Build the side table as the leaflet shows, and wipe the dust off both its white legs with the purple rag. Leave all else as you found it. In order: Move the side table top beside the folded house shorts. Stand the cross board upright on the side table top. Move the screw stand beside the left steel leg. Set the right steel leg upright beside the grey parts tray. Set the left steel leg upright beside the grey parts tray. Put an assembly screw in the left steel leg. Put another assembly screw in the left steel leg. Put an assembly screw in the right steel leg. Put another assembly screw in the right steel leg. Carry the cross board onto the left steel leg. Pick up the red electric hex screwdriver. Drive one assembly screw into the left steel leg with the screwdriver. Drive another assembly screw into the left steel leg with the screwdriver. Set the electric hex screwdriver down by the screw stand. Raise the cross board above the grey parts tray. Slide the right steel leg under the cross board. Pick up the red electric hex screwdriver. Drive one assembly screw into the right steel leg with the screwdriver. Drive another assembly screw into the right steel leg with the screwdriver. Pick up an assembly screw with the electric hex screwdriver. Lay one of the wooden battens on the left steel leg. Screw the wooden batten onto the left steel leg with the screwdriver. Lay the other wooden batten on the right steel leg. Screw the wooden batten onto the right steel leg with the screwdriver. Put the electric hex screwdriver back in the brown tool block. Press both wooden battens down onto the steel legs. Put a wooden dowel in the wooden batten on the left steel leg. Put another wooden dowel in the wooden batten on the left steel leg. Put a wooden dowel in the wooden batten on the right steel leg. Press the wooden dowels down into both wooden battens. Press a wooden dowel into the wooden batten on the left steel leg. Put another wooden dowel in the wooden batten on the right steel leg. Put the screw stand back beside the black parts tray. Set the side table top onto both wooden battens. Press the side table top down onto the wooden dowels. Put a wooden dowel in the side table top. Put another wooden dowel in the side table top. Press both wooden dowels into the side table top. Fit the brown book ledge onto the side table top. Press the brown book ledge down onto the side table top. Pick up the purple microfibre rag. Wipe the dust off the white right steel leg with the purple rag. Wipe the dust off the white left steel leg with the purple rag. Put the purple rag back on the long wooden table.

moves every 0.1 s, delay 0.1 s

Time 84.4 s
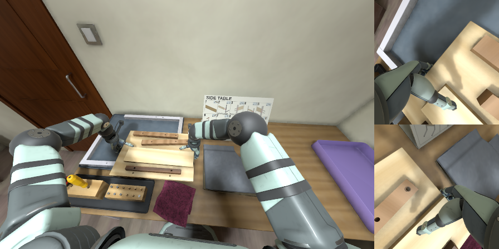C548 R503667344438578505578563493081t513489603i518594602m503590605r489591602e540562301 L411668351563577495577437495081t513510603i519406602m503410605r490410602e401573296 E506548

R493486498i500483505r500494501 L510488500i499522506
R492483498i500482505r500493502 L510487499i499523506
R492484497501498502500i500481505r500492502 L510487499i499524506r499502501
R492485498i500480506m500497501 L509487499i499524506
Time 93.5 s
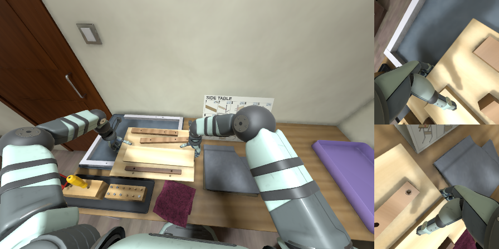C548 R504661344438578505578562493081t513489603i518591604m503590605r489591602e541557300 L410662350563577495577437495081t513510603i518411604m503410605r489411602e400570294 E506548

R489504498 L513504500i499522504
R489505498 L512505500
R490505498 L511505500r500505502
R491504499r500483504 L511505500
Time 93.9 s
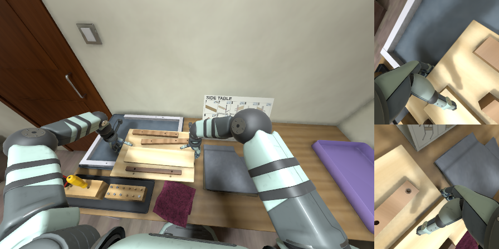C548 R504665344438578504578562493081t513489603i518592603m503590605r489590602e541560300 L410666350563577495577437495081t513510603i518411604m503410605r489413603e400572295 E506548

R494502499 L508502501r501501501
R497499499501500503500 L505500500501501498500r500499500
R500498498501502502500m500501500 L503499500501499498500r500496498
R501498498500504502500r501488502 L501498500500498498500i499515503r500495498
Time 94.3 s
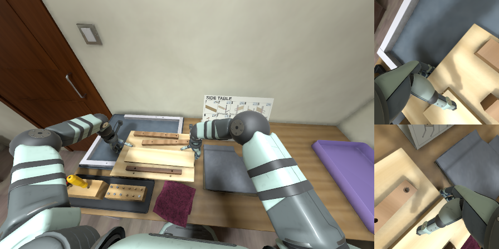C548 R505667344437578505577563493081t513489603i518587605m503589605r489585604e542562301 L409669351564577496577436496081t513510603i518418606m503410605r490415604e401574296 E506548

R501497498500504502500r501491501 L501497500500497499500i499511502
R500496498r501494500 L502496499501497499500i499506501
R499496498501502501500i499492501r500497500 Li500503500
Ri499493501r500499500 Li500501500
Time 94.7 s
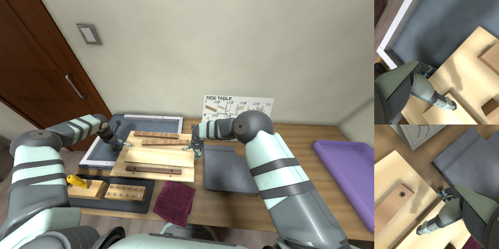C548 R506667344437577508576564490081t513489603i518582606m503590605r490581604e543561301 L408669351565576499576435499081t513510603i517422607m503410605r490410602e400574295 E506548

R498496499r500501500 L503497499i500499500
Ri498494501r500501500 L503497499500500500500i500498499
Rr500502499 Li500496499
Rr500503499 Li500496499
